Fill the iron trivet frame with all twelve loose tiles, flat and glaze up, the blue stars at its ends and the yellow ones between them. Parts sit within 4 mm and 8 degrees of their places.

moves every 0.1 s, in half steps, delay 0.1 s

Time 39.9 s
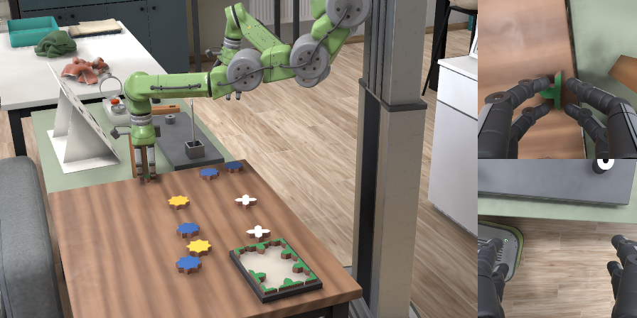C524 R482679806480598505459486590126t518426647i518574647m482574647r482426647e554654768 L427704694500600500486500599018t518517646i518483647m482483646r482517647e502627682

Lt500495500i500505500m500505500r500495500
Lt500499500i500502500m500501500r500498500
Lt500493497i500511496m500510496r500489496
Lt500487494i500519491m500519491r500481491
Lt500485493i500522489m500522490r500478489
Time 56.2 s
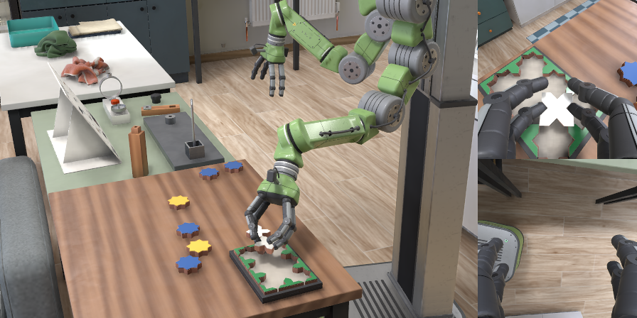C524 R519679811480598506459486590126t518426647i518574647m482574647r482426647e590654774 L509693575468568434410500543022t518519646i518481647m482478647r482522647e588653666

Lm500515495r500485495
hold
Lm500516494r500484494
hold
Lm500517494r500483494
hold
Lm500518494
Lm500519493r500482493
Lr500481493
Lm500520493
hold
L501500502500498500500t500502501i500497500m500518493r500483493
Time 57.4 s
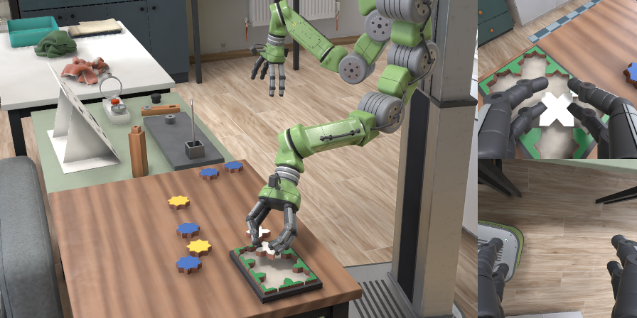C524 R519679811480598506459486590126t518426647i518574647m482574647r482426647e590654774 L509695574469568434409499542022t518519646i518481647m482478647r482522647e588653665

L500504500
L502510499500498497500t500502500i500498500m500518492
L502514499r500483493
L500516500500498500500
L501514502
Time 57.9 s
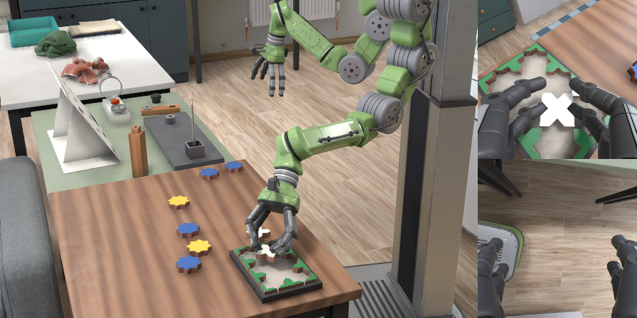C524 R519679811480598506459486590126t518426647i518574647m482574647r482426647e590654774 L509698574471568433409501541027t518522647i518479647m482478647r482522647e587653665

L501512502t500505500i500494500m500512494r500487494
L503508500t500510500i500490500m500506495r500493494
L503504500m500505496r500495495
Lt500505500m500503497r500496496
L501500502m500502498r500498498
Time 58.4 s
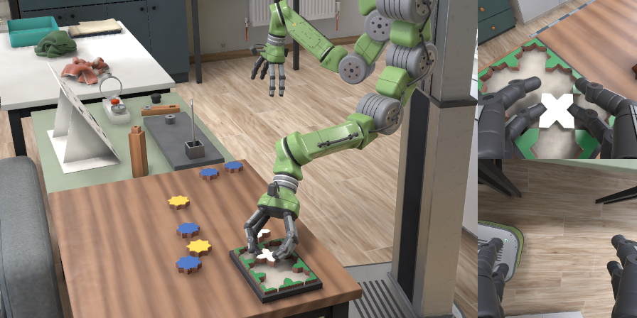C524 R519679811480598506459486590126t518426647i518574647m482574647r482426647e590654774 L509701574471568433408500540043t518530647i518471647m482477644r482523644e587654665

Lm500501499r500499500
Lm500499500r500501501
Lm500498501r500502501
Lm500495502r500505502
Lm500493503r500507503
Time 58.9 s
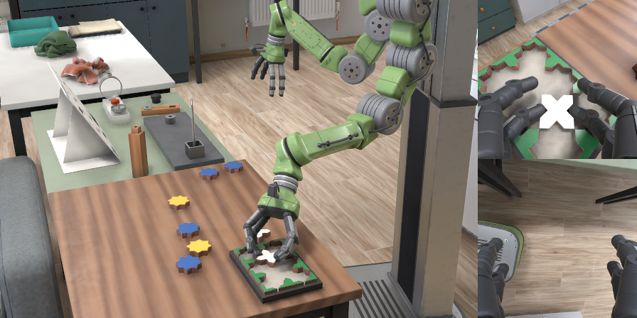C524 R519679811480598506459486590126t518426647i518574647m482574647r482426647e590654774 L509701574471568433408500540047t518531647i518469647m482476644r482524644e587654665

Lm500494502r500506502
Lr500504501
hold
hold
L501488502
L500474503t500498500i500502500m500502500r500498500
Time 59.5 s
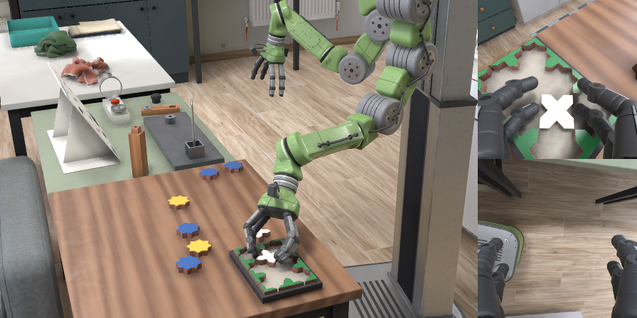C524 R519679811480598506459486590126t518426647i518574647m482574647r482426647e590654774 L509701574471568433408500540047t518531647i518469647m482469646r482531646e587654665

L499462514500504500500t500495499i500508498m500507499r500493499
L496458530498510501500t500498500i500502500m500502500r500498500
L493462556497518503500t500494499i500509498m500508499r500492499
L489472579496526501500t500501501i500498501m500498501r500502501
L486484597496530501500
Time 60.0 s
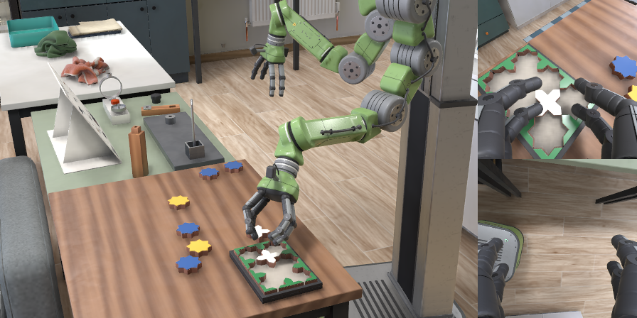C524 R519679811480598506459486590126t518426647i518574647m482574647r482426647e590654774 L508692582464567435413500548035t518526646i518475646m482475646r482525646e591653668

L487494601497532503500
L490508593497528503500t500501500m500498500r500502500
L493514577497524503500i500499500
L495520552500516503500
L499522530500510503500
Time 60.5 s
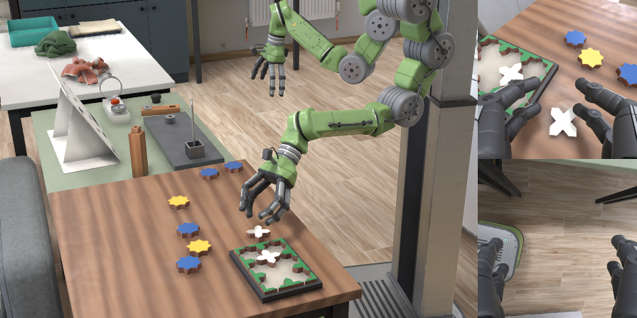C524 R519679811480598506459486590126t518426647i518574647m482574647r482426647e590654774 L504692606449565444427501568041t518529647i518472647m482472647r482529647e603654678

hold
L501506504
hold
hold
L502514499
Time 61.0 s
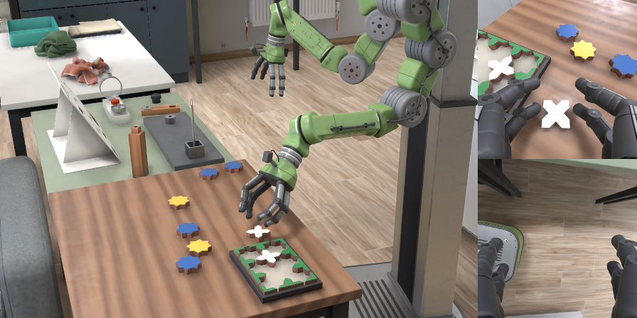C524 R519679811480598506459486590126t518426647i518574647m482574647r482426647e590654774 L504695608446564445428500570041t518529647i518471647m482471647r482529647e606654679

L502530499
L502538499
L502532499t500497500i500503500m500503500r500497500
L503524500t500495500i500505500m500505500r500495500
L501514502t500495500i500506500m500505500r500495500
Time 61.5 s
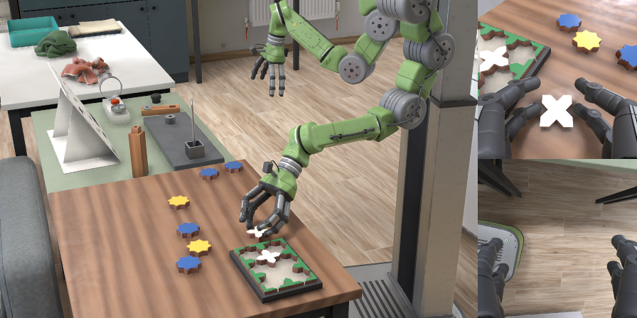C524 R519679811480598506459486590126t518426647i518574647m482574647r482426647e590654774 L504702608446564445428500570039t518527647i518472647m482473647r482528647e605656679

L501508502t500495500i500505500m500505500r500495500
Lt500495500i500506500m500505500r500495500
Lt500498500i500502500m500502500r500498500
Lt500493497i500511496m500511496r500489496
Lt500487495i500520492m500521492r500479492
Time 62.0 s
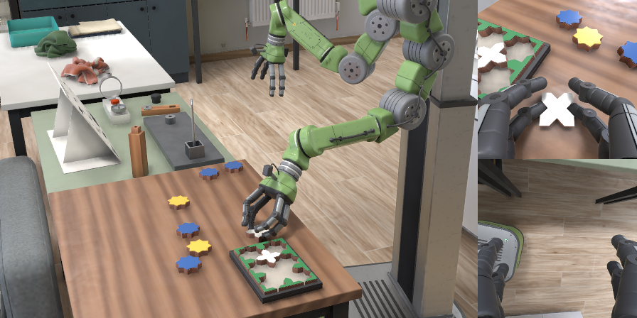C524 R519679811480598506459486590126t518426647i518574647m482574647r482426647e590654774 L504704608446564445428500570025t518520647i518480647m482478647r482523647e605656679

Lt500485494i500522490m500525490r500475490
L503496500t500491497i500513495m500523491r500477491
L503488500t500510504i500485506m500503500r500497500
L502478499m500504500r500496500
L502466493r500495500
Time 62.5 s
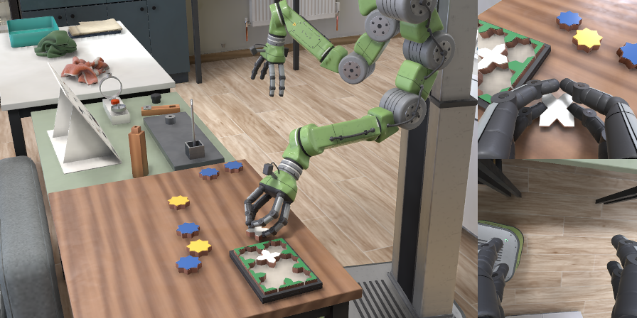C524 R519679811480598506459486590126t518426647i518574647m482574647r482426647e590654774 L504702608446564445428500570007t518513644i518491643m482478647r482522647e605656679

L504458483500496500500i500494502m500505499
L506456461500492500500r500494499
L510460438500488500500m500506499
L515466419500484500500m500507498r500493498
L520476406502480499500
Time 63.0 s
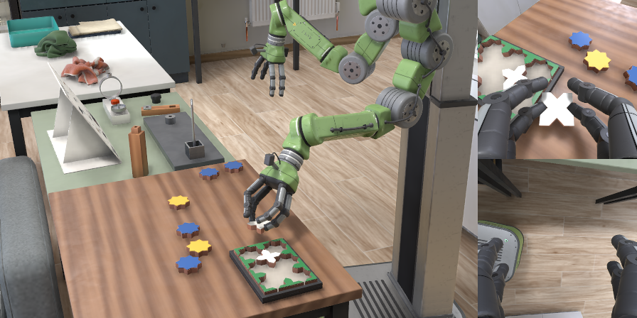C524 R519679811480598506459486590126t518426647i518574647m482574647r482426647e590654774 L506693598450564442424500565022t518519646i518481647m482478648r482522648e602654677

L523482398500478500500m500508498r500492498
L526490398500478500500
L529500401500478500500m500509497r500491497
L528504407500478500500m500510497
L526512422499480498500r500490497
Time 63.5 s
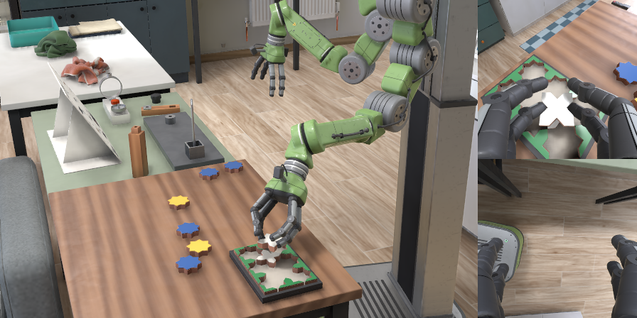C524 R519679811480598506459486590126t518426647i518574647m482574647r482426647e590654774 L511690572461565434414499550022t518519646i518481647m482478647r482522648e592653668

L520516441499484498500m500511497r500490496
L513520463500490500500r500489496
L507518481498494501500m500512496
L505512493r500488496
Lm500513496
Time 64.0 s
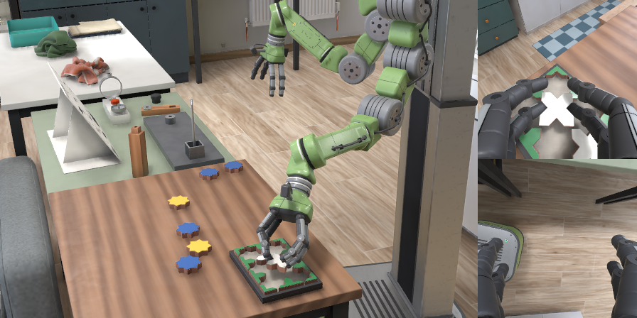C524 R519679811480598506459486590126t518426647i518574647m482574647r482426647e590654774 L515695560469565430409500541022t518519646i518481647m482478648r482522647e587653661

Lr500487496
Lm500514495r500487495
Lt500503500i500498500m500512495r500489495
L500502500
L500506500t500502500i500498500
L500512500
L501516502r500488496
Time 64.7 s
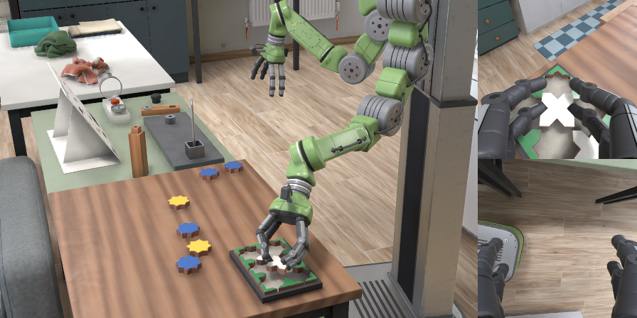C524 R519679811480598506459486590126t518426647i518574647m482574647r482426647e590654774 L515696560469564430409500541027t518522646i518479647m482478647r482523646e587653660

L503518500
L503516500t500503500i500496500m500508496r500491496
L501510502t500509500i500491500m500502497r500497497
L501504502t500509500i500491500m500499497r500500498
Li500493500m500498498r500502499
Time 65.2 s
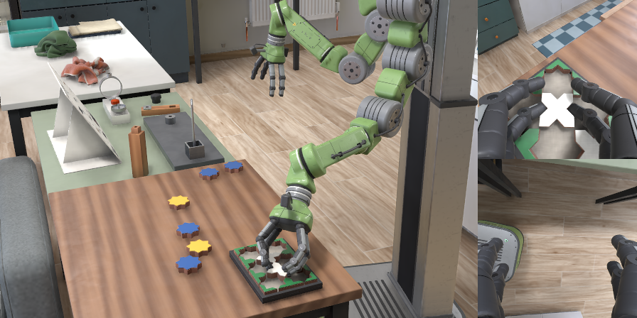C524 R519679811480598506459486590126t518426647i518574647m482574647r482426647e590654774 L515700560469564430409500541034t518525646i518475647m482478646r482522646e587654660

Lm500497499r500503500
L501498502m500495501r500505501
Lm500493502r500507501
Lr500506502
Lm500496502
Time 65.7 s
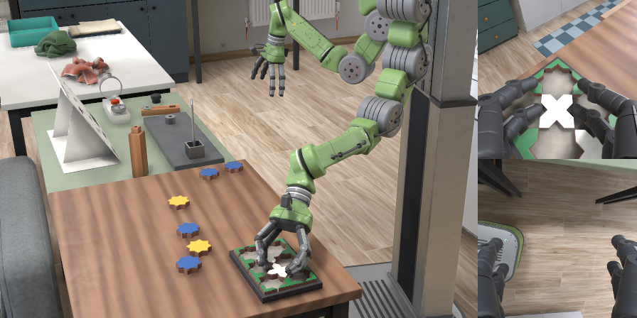C524 R519679811480598506459486590126t518426647i518574647m482574647r482426647e590654774 L515701560469564430409500541047t518531646i518469647m482473645r482527645e587654660

hold
hold
L503488500
L501478502t500503500i500497500m500497500r500503500
L494468511t500506500i500494500m500494500r500506500
L484464524500504500500m500495500
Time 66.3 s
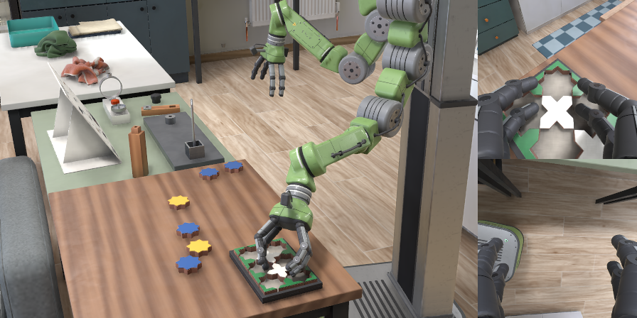C524 R519679811480598506459486590126t518426647i518574647m482574647r482426647e590654774 L515699560468564430409500541048t518532646i518468647m482468647r482532647e587654660

L468466543500508500500
L456472559500510500500
L446480575500512500500
L441482585500514500500
L441486591500516500500
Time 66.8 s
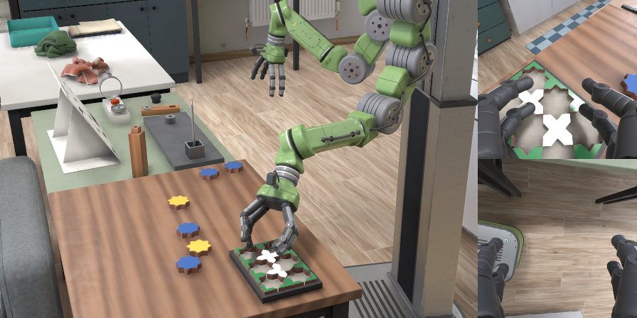C524 R519679811480598506459486590126t518426647i518574647m482574647r482426647e590654774 L506691572464564432412500547058t518537646i518463647m482463647r482537647e587653664

L442486592500516500500
L445492595501514502500e500494518
L448492595501514502500e499494517
L449494597500514500500e499496517
L453496599500514500500
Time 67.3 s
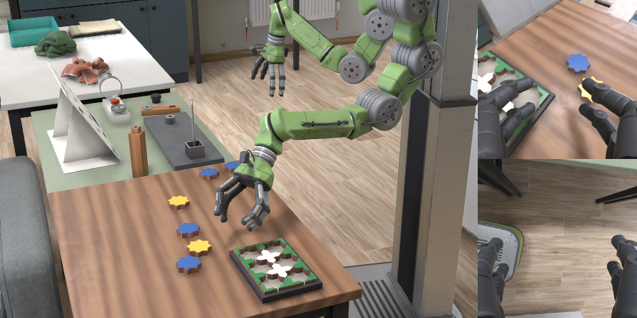C524 R519679811480598506459486590126t518426647i518574647m482574647r482426647e590654774 L490689596456564437418500558058t518537646i518463647m482463647r482537647e587652670

L457496600502514499500
L458496602503514500500
L461496602501514502500
L465498604500514500500
L469500606500514500500
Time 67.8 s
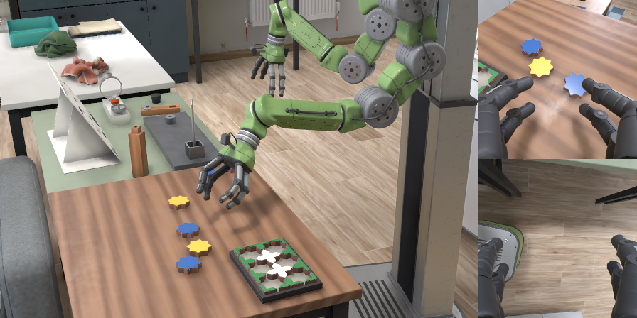C524 R519679811480598506459486590126t518426647i518574647m482574647r482426647e590654774 L479688622449564443426500567058t518537646i518463647m482463647r482537647e586652674

L472500606501512502500
L476502607501512502500
L481500609500514500500
L485502608502514499500
L488502608503514500500
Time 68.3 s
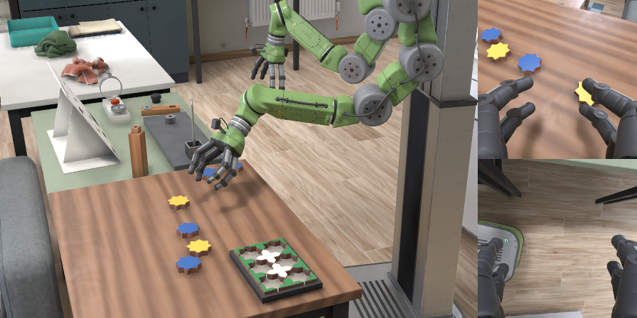C524 R519679811480598506459486590126t518426647i518574647m482574647r482426647e590654774 L472688650443564449434501575058t518537646i518463647m482463647r482537647e585652678

L491504608501514502500
L495506607500514500500
L499510606500514500500
L502510601502514499500
L505514585502514499500
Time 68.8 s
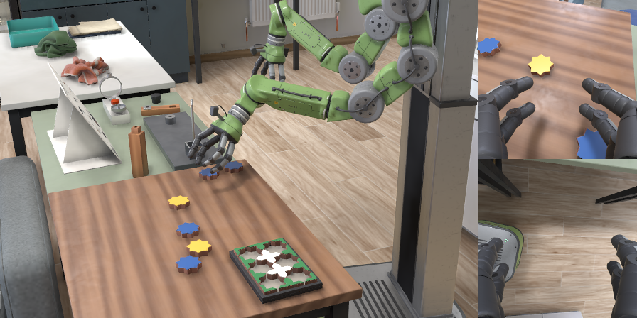C524 R519679811480598506459486590126t518426647i518574647m482574647r482426647e590654774 L469690679437564456443501582058t518537646i518463647m482463647r482537647e582652683

L503514568501512502500
L505518546501508502500
L504516526
L503508510
hold
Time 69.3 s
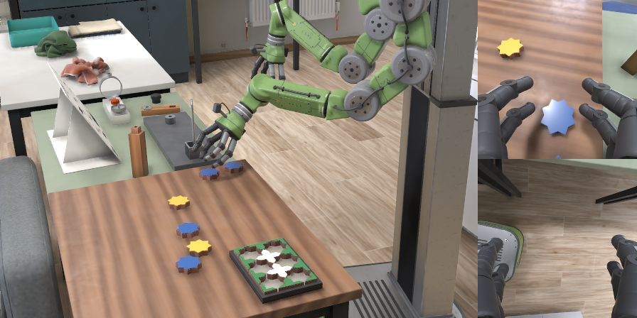C524 R519679811480598506459486590126t518426647i518574647m482574647r482426647e590654774 L470694695434564461450500586058t518537646i518463647m482463647r482537647e581652687

hold
L502498499
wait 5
L502514496
L502530496
L503538497
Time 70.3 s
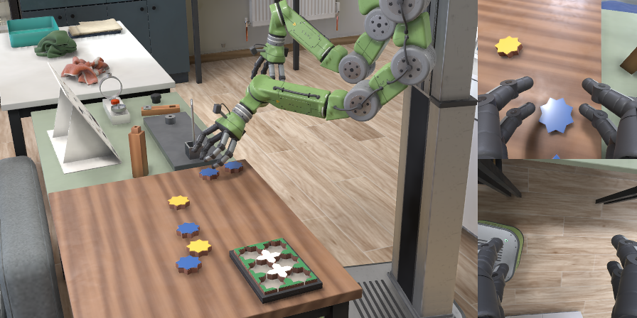C524 R519679811480598506459486590126t518426647i518574647m482574647r482426647e590654774 L470695695434564462450500587058t518537646i518463647m482463647r482537647e581652687

L503532500500502500500t500497500i500503500m500503500r500497500
L501524502t500492500i500505500m500505500r500495500
L502514499t500495500i500505500m500505500r500495500
L502506499t500495500i500505500m500505500r500495500
Lt500496500i500505500m500505500r500495500
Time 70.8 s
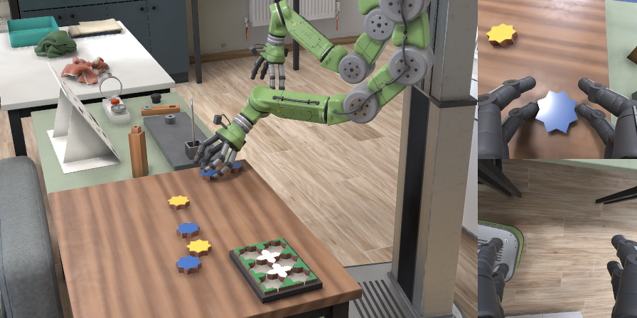C524 R519679811480598506459486590126t518426647i518574647m482574647r482426647e590654774 L470703695434564462451500587049t518531646i518467647m482467647r482533647e581654687

Lt500499500i500501500m500501500r500499500
Lt500493498i500511497m500512497r500488497
Lt500486496i500522493m500524493r500476493
Lt500480493i500529489m500531488r500469488
Lt500490497i500516495m500525492r500475492
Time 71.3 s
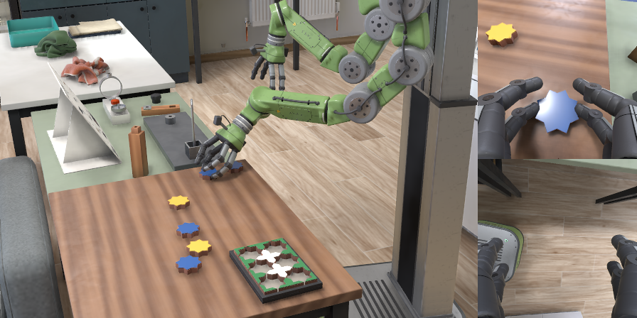C524 R519679811480598506459486590126t518426647i518574647m482574647r482426647e590654774 L470703695434564462451500587028t518523645i518479644m482471646r482530646e581654687

L502488499t500512504i500484505m500502500r500498500
L503476497t500516506
L502466487500496500500i500481506r500497500
L501460473500492500500m500504500r500495500
L497460450500486500500m500505500
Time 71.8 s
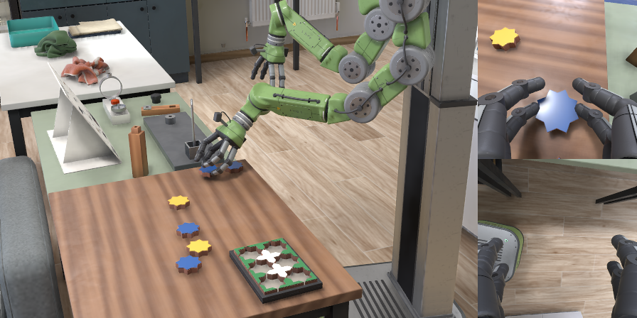C524 R519679811480598506459486590126t518426647i518574647m482574647r482426647e590654774 L470700694434564462450500587035t518526647i518475646m482470647r482530647e582653687

L497466429500482500500r500494500
L498472409500478500500m500506499r500493499
L502478398500474500500m500507499
L504482391500472500500r500493498
L508484390498472501500m500508498r500492498
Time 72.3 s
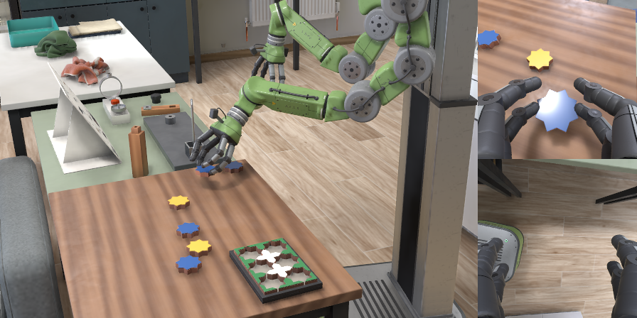C524 R519679811480598505459486590126t518426647i518574647m482574647r482426647e590654774 L469692675441565452436500577038t518527647i518473646m482470648r482530648e580652684

L511488390498474501500
L517490391500474500500m500509498r500492498
L519492391500474500500m500509498r500491498
L524492393499474498500m500510497
L526494393497474500500r500490498
